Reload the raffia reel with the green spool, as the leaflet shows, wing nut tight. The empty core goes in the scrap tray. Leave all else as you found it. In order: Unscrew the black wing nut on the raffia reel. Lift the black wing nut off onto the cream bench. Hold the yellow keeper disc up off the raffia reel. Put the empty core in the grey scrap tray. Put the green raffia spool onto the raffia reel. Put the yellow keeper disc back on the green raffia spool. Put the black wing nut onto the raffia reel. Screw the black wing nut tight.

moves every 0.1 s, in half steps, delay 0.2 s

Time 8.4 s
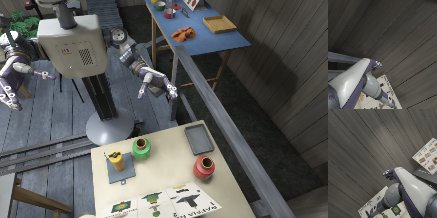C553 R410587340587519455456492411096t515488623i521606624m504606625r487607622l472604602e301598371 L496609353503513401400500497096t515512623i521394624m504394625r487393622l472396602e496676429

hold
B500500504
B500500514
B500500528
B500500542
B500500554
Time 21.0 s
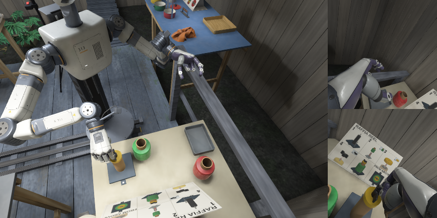C553 R450676323519594472529467410000t521544580i518544623m506544574r490540566l478538559e353651340 L534631404518546413402508484075t515498624i523408625m506408625r490460566l478461560e503677494

R497498547i499503501 L457552445518534503500
R478498542 L453550446517534502500
R464500525i500498499 L450552448514536501500
R454500504 L447552448514536501500e497500490
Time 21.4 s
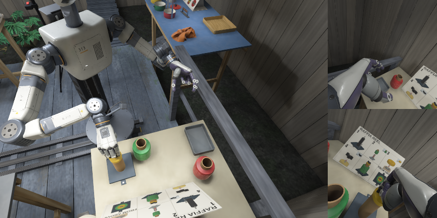C553 R454676330519594472529467410000t521544580i517551625m506544574r490540566l478538559e359653340 L526642392498558418401507508076t515499625i524408626m506408625r490460566l478461560e502677491

R453500481 L445550452514536501500
R466500466i500498500 L442546452511536501500
R487500456i500499500 L445546455510536502500
R509500454 L448542460507532502500
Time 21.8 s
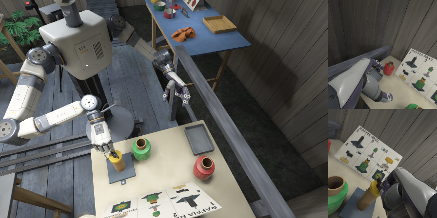C553 R446675331519594472529467410000t521544580i517547624m506544574r490540566l478538559e350652340 L513654382476566429407504535076t515499625i524408626m506408625r490460566l478461560e500678488

R528500464i500501500 L458536468507526502500
R540500480i499504501e536500496 L468526477504520502500
R544500500 L481514487503512500500
R541500521i499504502 L493506495
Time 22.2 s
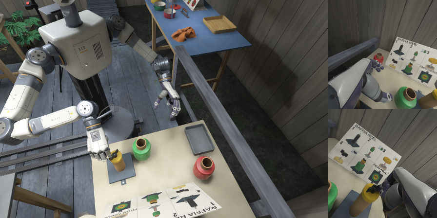C553 R447675324519594472529467410000t521544580i518543622m506544574r490540566l478538559e350651340 L504661375463569438415501552076t515499625i524408626m506408625r490460566l478461560e499679485

R529500538i499504502
R510500546i500501500
R489498543
R471500534i500498499
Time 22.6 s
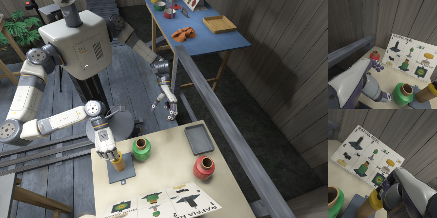C553 R454676327519594472529467410000t521544580i517550625m506544574r490540566l478538559e358652340 L501663373459570441418500557076t515499625i524408626m506408625r490460566l478461560e498679484

R460498517i500496499
R453500497i500494498
R456500474i501494498
R470500460
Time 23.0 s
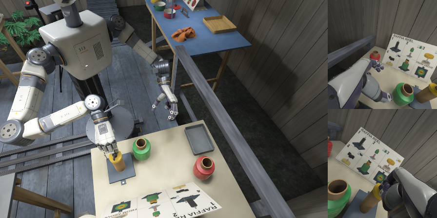C553 R451675333520594472529467410000t521544580i517551625m506544574r490540566l478538559e357653340 L502663374459570441418500557076t515499625i524408626m506408625r490460566l478461560e498679484

R493500454i500499500e480484498
R516500456
R531500469
R543500486
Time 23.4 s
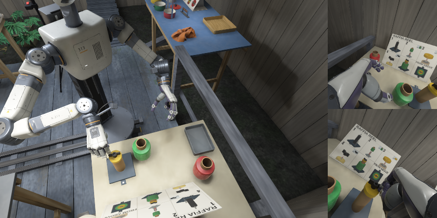C553 R445675326519594472529467410000t521544580i518542622m506544574r490540566l478538559e349650340 L501663374459570441418500557076t515499625i524408626m506408625r490460566l478461560e498679484

R545500507i499504501
R540500527i499504501
R524498542
R504498549
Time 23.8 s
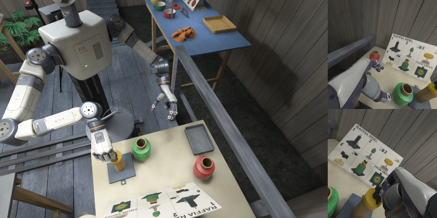C553 R451675324519594472529467410000t521544580i518544623m506544574r490540566l478538559e355652340 L501663373459570441418500557076t515499625i524408626m506408625r490460566l478461560e498679484

R483498542
R466500531
R458500512i501494498
R453500490i501493498e453484500
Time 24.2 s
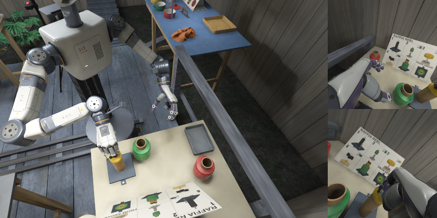C553 R453675332519594472529467410000t521544580i517551625m506544574r490540566l478538559e358653340 L501663373459570441418500557076t515499625i524408626m506408625r490460566l478461560e498679484

R463498471i501494498e455480499
R480498457i501496499
R497500456i500499500
R513500463i499502501
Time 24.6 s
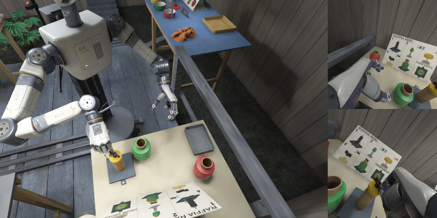C553 R446675331519594472529467410000t521544580i518543623m506544574r490540566l478538559e351651340 L501663374459570441418500557076t515499625i524408626m506408625r490460566l478461560e498679484

R515500474i499502500
R511500488i500502500
Ri499504501
Ri498508503
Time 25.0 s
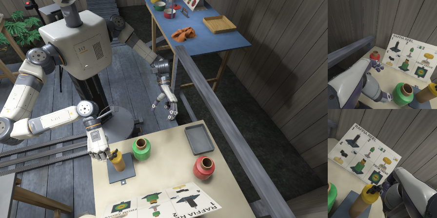C553 R447675324519594472529467410000t521544580i518542622m506544574r490540566l478538559e350650340 L501663374459570441418500557076t515499625i524408626m506408625r490460566l478461560e498679484

hold
Ri499505502
Ri499504501
hold
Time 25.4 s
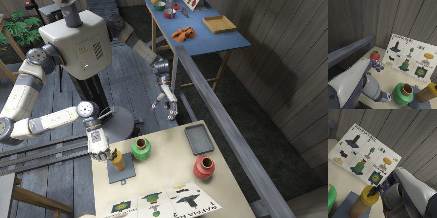C553 R447675324519594472529467410000t521544580i518545623m506544574r490540566l478538559e350650340 L501663374459570441418500557076t515499625i524408626m506408625r490460566l478461560e498679484

R504500499
R516500497
R530500496i500497499
R539502507i500500501
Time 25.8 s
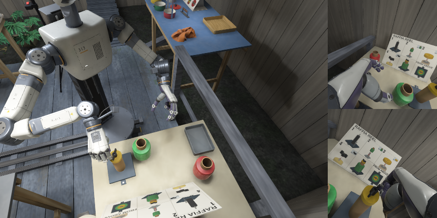C553 R447675324519594472529467410000t521544580i518547623m506544574r490540566l478538559e350651340 L501663374459570441418500557076t515499625i524408626m506408625r490460566l478461560e498679484

R539502519i501495498
R528500537i501496499
R511500545i501493497
R487498544
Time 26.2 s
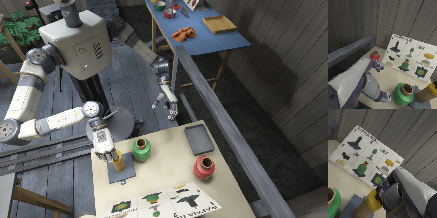C553 R453675325519594472529467410000t521544580i517547624m506544574r490540566l478538559e357652340 L501663373459570441418500557076t515499625i524408626m506408625r490460566l478461560e498679484

R468500534500502500500i499500500e484496500
R456500513i499506503
R456502494i499507503
R465502480i499504502
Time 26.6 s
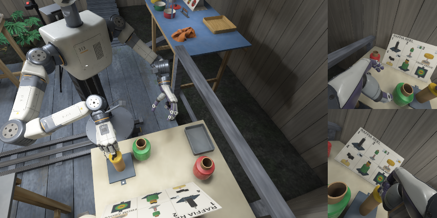C553 R452675333519594471528467410000t521544580i518541622m506544574r490540566l478538559e359653340 L501663374459570441418500557076t515499625i524408626m506408625r490460566l478461560e498679484

R478498474
R489486480i500501500
R497474490501500502500
R506470495507500505500
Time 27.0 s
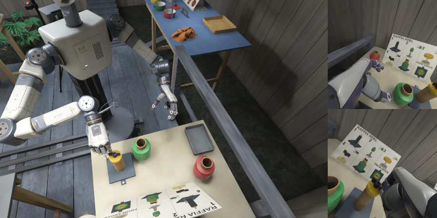C553 R445675330519594471528467410000t521544580i517547624m506544574r490540566l478538559e351651340 L501663374459570441418500557076t515499625i524408626m506408625r490460566l478461560e498679484

R515472496515498511500i500502501
R522480495524498516500
R525488495528498518500
R523492497528498518500
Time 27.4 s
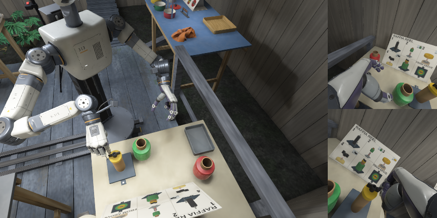C553 R446670329516596476529472409000t521544580i518546624m506544574r490540566l478538559e353649340 L501663374459570441418500557076t515499625i524408626m506408625r490460566l478461560e498679484

R520494496524498516500e541484497
R515494496519498513500 L500500500
R510496497512500508500
R504500499507500505500
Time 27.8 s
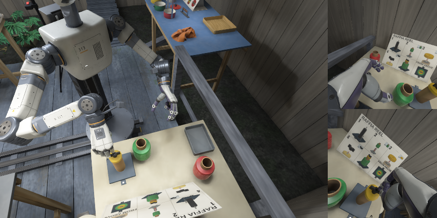C553 R450668328504600494533493406000t521544580i518548625m506544574r490540566l478538559e361647339 L501663374459570441418500557076t515499625i524408626m506408625r490460566l478461560e498679484

hold
hold
hold
Rt500500502i499502501
